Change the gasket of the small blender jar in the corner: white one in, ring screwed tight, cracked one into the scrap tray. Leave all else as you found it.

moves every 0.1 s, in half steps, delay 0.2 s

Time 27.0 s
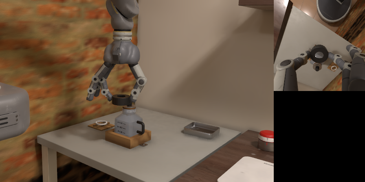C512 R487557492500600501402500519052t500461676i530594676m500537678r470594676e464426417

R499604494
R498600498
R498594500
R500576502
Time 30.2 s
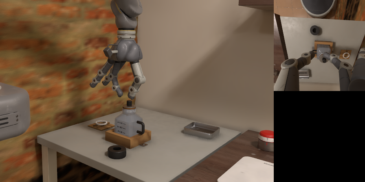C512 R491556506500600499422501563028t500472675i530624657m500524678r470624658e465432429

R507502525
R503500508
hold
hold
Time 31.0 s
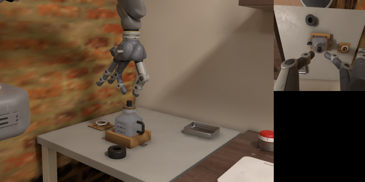C512 R494558518501600499422501563030t500472676i530622659m500526678r470623658e468439437

R500524500t500502501i500503497m500499501r500504496
R500518500t500503501m500497501
Rt500503501i500504496m500497501
Rt500505500m500496500
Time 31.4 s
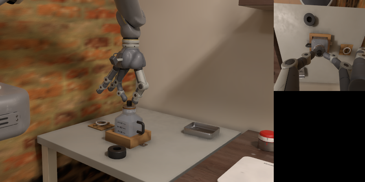C512 R494564518500600499422501563024t500474675i530621661m500522677r470621660e469442439

R500500498t500505500m500495500
Rt500505500m500495500
Rt500505500m500499500
Rt500502499i500504496m500495498r500504496
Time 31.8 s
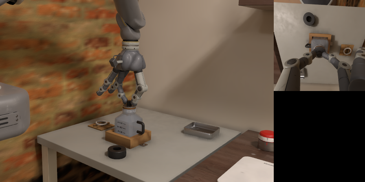C512 R493566518501600499422501563017t500478676i530620661m500519678r470620661e470442439

R500498500t500505498i500501499m500491496r500501499
R498490500t500507496i500497503m500486494r500497503
R498476500i500494505m500487495r500494505
R498452498t500508497i500493505m500487495r500493505
R489434493i500493505r500493505
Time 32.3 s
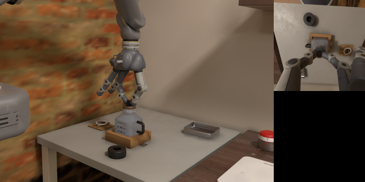C512 R493565518500600499422501563014t500480676i530618663m500517678r470618663e469442439

R459448475i500495504
R428476457i500494504r500495503
R413494448i500496502r500495503e463454462
R411504449i500499501r500495503
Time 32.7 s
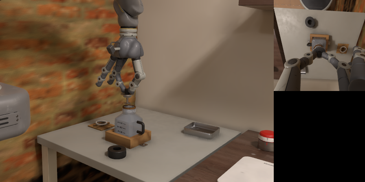C512 R491555517501600500422501563013t500480675i530611668m500517678r470611668e465435434

R422528453r500495503
R437556463
R461580479
R485596492
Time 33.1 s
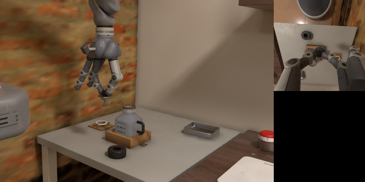C512 R471556504501600500422501563013t500480675i530604673m500517678r470605672e457427428

R498600496
R500592500
R500568500502500500500
R500544500
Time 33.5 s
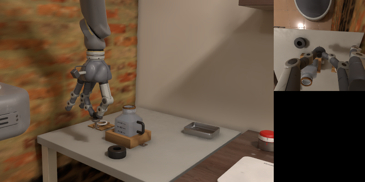C512 R466576502500600499422501563013t500480675i530606672m500517678r470602673e460433436

R500520498
R500504500
hold
hold
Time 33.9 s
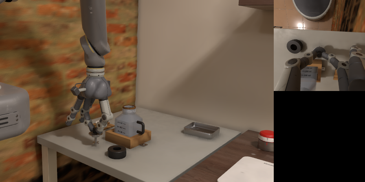C512 R465587502500600499422501563013t500480675i530606672m500517678r470602673e462439442

R500504500
R500510500
R500512500
R500512498t500506498m500490497r500499500
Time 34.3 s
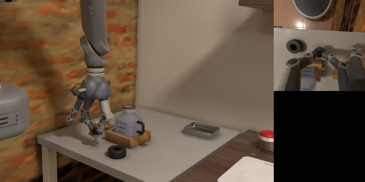C512 R465587502501600500422501563013t500480675i530606672m500517678r470602673e462439442

R502508498t500502499i500501500m500497499
Rt500499500m500501500r500501500
R500500500t500498500m500502500
Rt500497500i500500501m500503500
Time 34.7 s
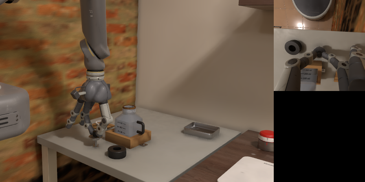C512 R465590502501600499422501563014t500480675i530606672m500517678r470601674e463441444

Rt500496500i500498502m500504500
Rt500487500i500509494m500512500r500507495
Rt500481500m500518500r500515489
Rt500484500r500515489
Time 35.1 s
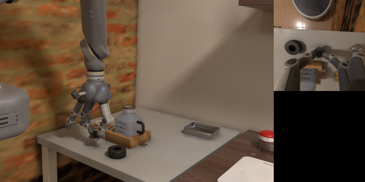C512 R465590502501600500422501563020t500477676i530606672m500521678r470603673e463441444

Ri500507494r500512491
Rt500496500i500506495m500504500r500509493
Ri500508493r500506495
Ri500507494r500504496
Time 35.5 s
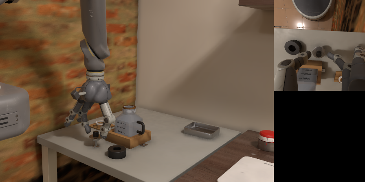C512 R465590502501600500422501563052t500461676i530615666m500537678r470617664e463441444

R500494500
R500476500
R500452500
R500422498502500502500i500501499
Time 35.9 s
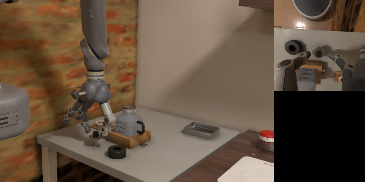C512 R465589502501600500422501563056t500459676i530623658m500539678r470624658e463441443

R506400503502500504500
R519394510502500504500
R539410521
R567444540
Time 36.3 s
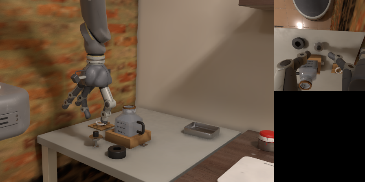C512 R466574502500600501422499563056t500459676i530624657m500539678r470624657e460432434

R587476552
R596496557
R587502550500500502500
R563504535
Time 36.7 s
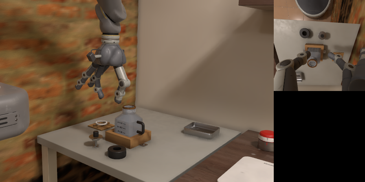C512 R476560508499600502422498563056t500459676i530625657m500539678r470624657e463432431

R539502521
hold
R502500502
hold
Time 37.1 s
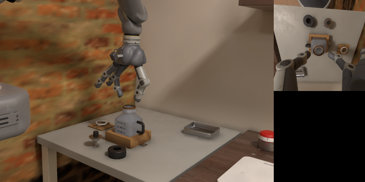C512 R493561517497600501422497563056t500459676i530625657m500539678r470624657e470440436

hold
R500516498t500501500m500499500
R500530498
R500536500
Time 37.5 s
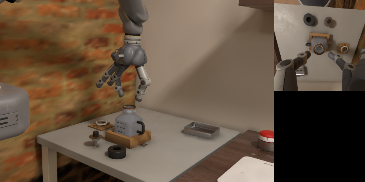C512 R494560518498600502422497563056t500459676i530625657m500539678r470624657e470440436

R500532500
R498526498
R498518500t500504500m500496500
R500508500t500505500m500495500
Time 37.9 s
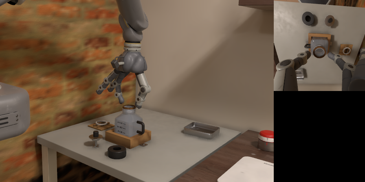C512 R494568518498600502422497563055t500460676i530625657m500538678r470624657e472443438

R500504500t500505500m500495500
Rt500501500m500499500
R500500500t500502499i500497502m500497499r500498502
Ri500495505m500496499r500496504
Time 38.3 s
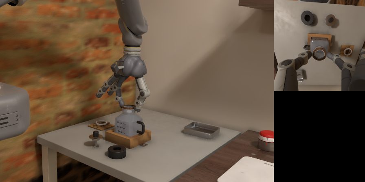C512 R494570518498600502422497563047t500463676i530625657m500534678r470624657e472444439

Rt500502500i500494505r500495505
Ri500495505m500497500r500494505
Rr500497502
Ri500497502
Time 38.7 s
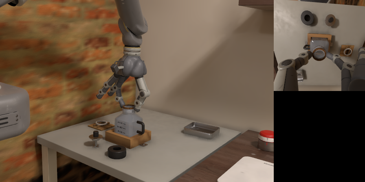C512 R494570518498600502422497563044t500465675i530621660m500533678r470622660e473444439

R500492500i500500499r500498501
R502480500i500501499
R506458501t500502499i500499500m500497499r500498502
R517446504502502498500t500503499
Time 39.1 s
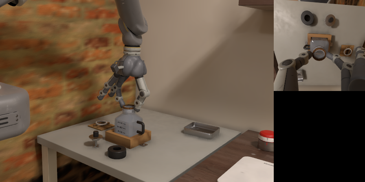C512 R494570518498600502422497563044t500465676i530616664m500533678r470618662e472444439

R546460514505502493500t500502500m500498500
R580484526507502491500m500498500
R597500532509504491500
R598508530511504491500t500502500m500498500
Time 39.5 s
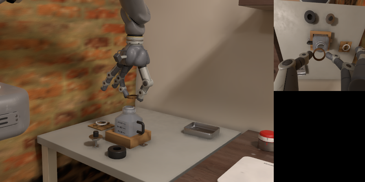C512 R497561519499600503422498563041t500466675i530615664m500530677r470616664e471441436

R594514529511504489500
R593520531510504487500i500501500e533546510
R591530531513504488500i500502499r500501499e534550512
R590538529513504488500i500503498r500502498e530554514
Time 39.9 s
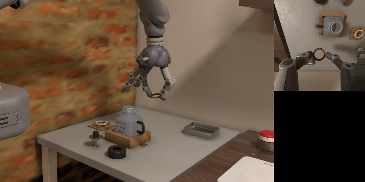C512 R517561525506599509424499565039t500467676i530615664m500529678r470616664e477449439

R588544527513502488500i500503498r500503497
R584550528511502489500i500503498r500503497
R584554528511504489500i500502498r500503498
R582554528513504488500i500501499r500503498
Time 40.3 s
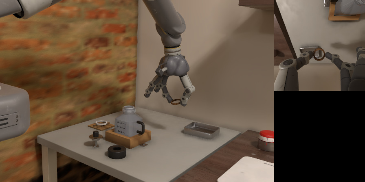C512 R540569533515597518426499567038t500468676i530618662m500529678r470617663e484462442

R576556525511502489500i500502499
R569556522509502491500
R549546518i500501499
R530532512r500501499
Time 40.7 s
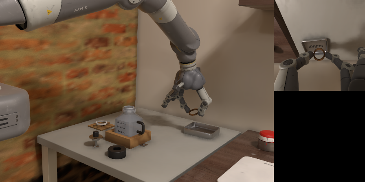C512 R558581538523594524428500569038t500468676i530621660m500529678r470621660e490479447

R513516506
hold
hold
hold
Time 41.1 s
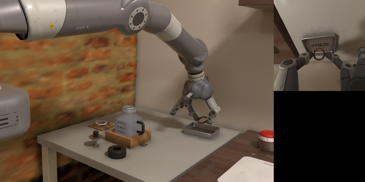C512 R565588541525594526428500569038t500468676i530621660m500529678r470621660e491492449

R498516500
R496532502
R498536502
R500528500
